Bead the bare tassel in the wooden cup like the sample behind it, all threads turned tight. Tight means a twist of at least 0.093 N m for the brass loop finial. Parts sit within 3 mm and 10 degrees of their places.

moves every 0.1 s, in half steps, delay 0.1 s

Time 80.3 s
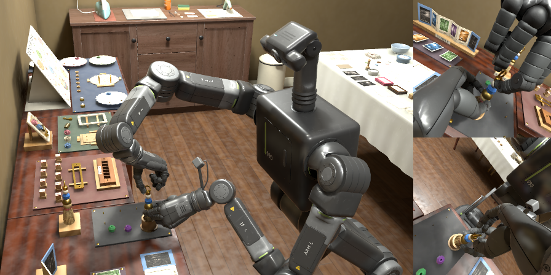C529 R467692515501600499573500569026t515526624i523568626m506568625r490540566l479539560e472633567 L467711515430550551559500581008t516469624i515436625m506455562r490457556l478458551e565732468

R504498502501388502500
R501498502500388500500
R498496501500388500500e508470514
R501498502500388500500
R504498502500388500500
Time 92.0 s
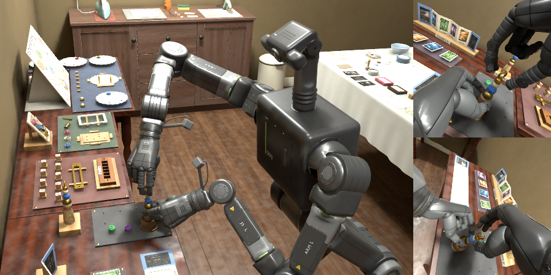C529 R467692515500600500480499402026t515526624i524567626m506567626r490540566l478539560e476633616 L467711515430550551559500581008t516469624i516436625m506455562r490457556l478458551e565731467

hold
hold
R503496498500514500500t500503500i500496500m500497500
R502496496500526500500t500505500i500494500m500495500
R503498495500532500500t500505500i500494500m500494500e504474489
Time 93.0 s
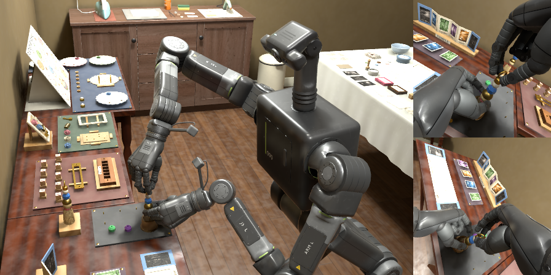C529 R467692515500600499451500413008t515534624i524557626m506557626r490540566l478539560e476628614 L467711515430550551559500581008t516469624i516436625m506455562r490457556l478458551e565732467

R503498498500504500500t500505500i500495500m500495500
R503498498500506500500t500505500m500499499
R502498499500510500500t501505498i499496498m500497498
R502498499500518500500t501508497i499496498m500495497r500500498l500501498
R502498499500528500500t501510496i499494498m500492497r500500497 Lt504480493
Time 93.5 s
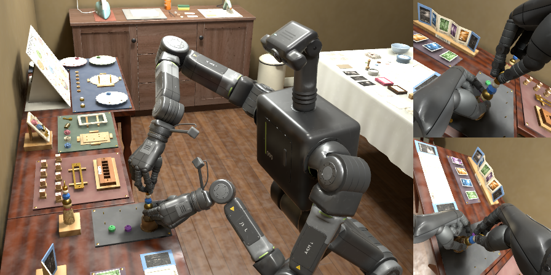C529 R467692515500600500444499417000t515538625i524551626m506553626r490540566l478539560e476627612 L467711515430550551559500581008t516469624i516436625m506455562r490457556l478458551e565732467

R502498496502540499500t501511496l501500497
R500498497502560499500t501512496i498494498m499492497r500500497l501500498
R500500497502576499500t502513496i498494498l501501498e497466434
R500500497501584502500t502514496i498494498m499492497r500501498l500501498
R498500497501584502500t503515495i498493497m499492496r500501498l500501498
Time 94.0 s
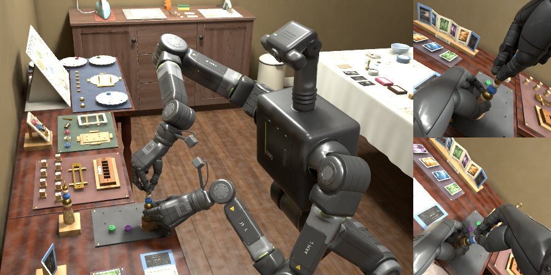C529 R466692514500600500412500452000t514539624i524549625m506551626r490540562l479540556e475623604 L467711515430550551559500581009t516469624i516437625m506455562r490457556l478458551e565732467

R499500498500584500500t503516494r500501498l500500498
R497500500502584499500t503518493i497492497m499491495r500501498
R498500501502586499500m500490495r500501498l500500498
R498500501502586499500t503517493i499496498l500501498e506494424
R500500500500586500500t503518493i499496498r499501498
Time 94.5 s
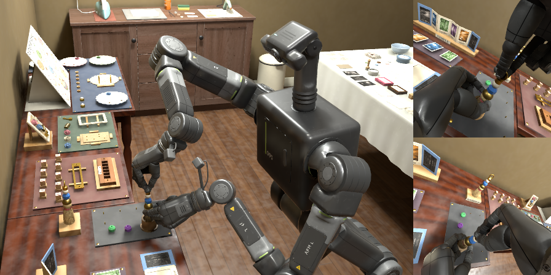C529 R465692514500600500403500524000t514542624i522542623m507551626r490542559l478540553e475619584 L467711515430550551559500581008t516469624i516437625m506455562r490457556l478458551e565732467

R500500500500584500500t503519492i499497498m498488494
R498500501500586500500t503520491
R498500501499584498500
R500500503497586500500e504514459
R500500503497586500500e512498463
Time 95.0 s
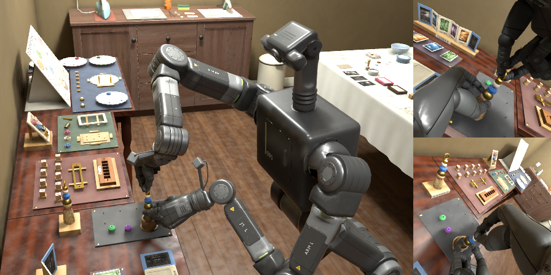C529 R464691515500600501443499582000t515542624i522542622m508552626r490542557l478541552e476620569 L467711515430550551559500581008t516469624i516437625m506455562r490457556l478458551e565732467

R500500503498586501500
R500500503498586501500m497487493r500501499l500500499e503510478
R499500506497584500500
R499500506497586500500
R501500504498586501500
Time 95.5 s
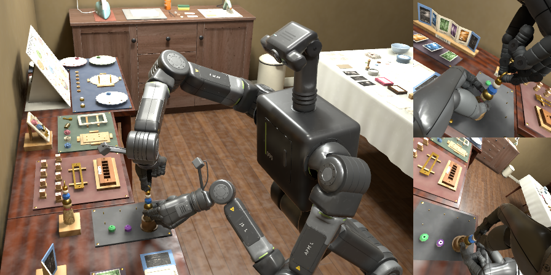C529 R464691516501600501512499599000t515542623i522542622m508552626r490543556l478541551e477622561 L467711515430550551559500581008t516469624i516437625m506455562r490457556l478458551e565732467

R502500503497586502500
R502500503497586502500e490506520
R501500504498586501500e488510533
R501500504498586501500
R501500504498586501500
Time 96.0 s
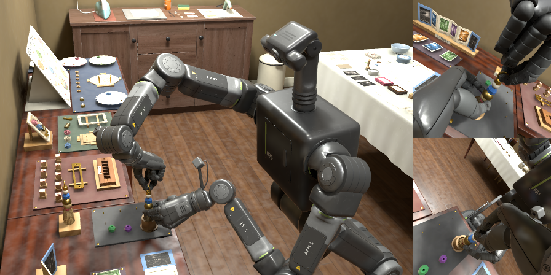C529 R465692517501600501576499565000t515543623i522542622m508552626r490543556l478541551e475626565 L467711515430550551559500581008t516469624i516437625m506455562r490457556l478458551e565732467

R502500503497586502500
R504500502498586501500
R504500502500586503500
R504500502500586503500
R504500502500588503500
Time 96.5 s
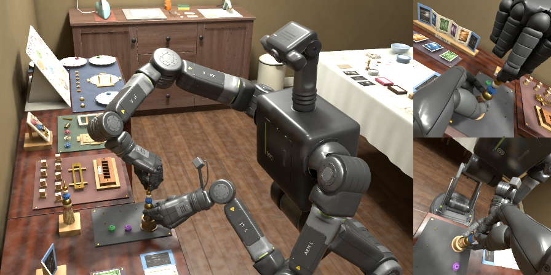C529 R466691517501600501600499499000t515542623i522542622m508552626r490543556l478541551e472627578 L467711515430550551559500581008t516469624i516437625m506455562r490457556l478458551e565732467

R503500500498588501500
R503500500498584501500e513474569
R504500499498580501500
R504500499500574503500
R503500498501570502500e518484555
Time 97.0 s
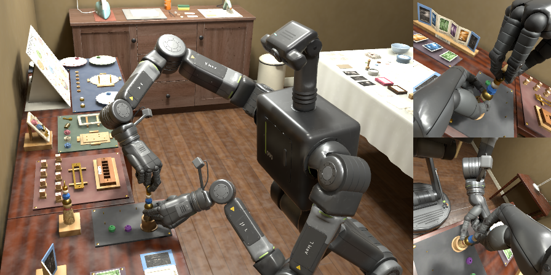C529 R467691517500600500580500439000t515542623i522542622m509553626r490543556l478541551e474621596 L467711515430550551559500581008t516469624i516437625m506455562r490457556l478458551e565731467

R502500499500566500500e515490549
R502500499500564500500e515490542
R502500499498562501500t504521491i500500501m496486493e517484535
R502500496500558503500t505520491i500499500e518480526
R502500496501556502500
